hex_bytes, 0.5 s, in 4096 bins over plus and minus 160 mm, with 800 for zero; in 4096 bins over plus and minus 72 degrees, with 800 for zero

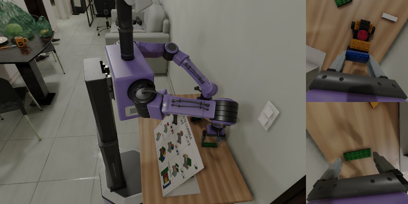R 383 888 663, 0 100 0, -100 0 5, 94. L 340 828 874, -7 99 16, 94 1 35, 63. Base. Camera 934, 2 66 75, 100 -3 0

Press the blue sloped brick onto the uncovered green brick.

7FB8028028008007F80007F07FB8417FF7F680776B800800800
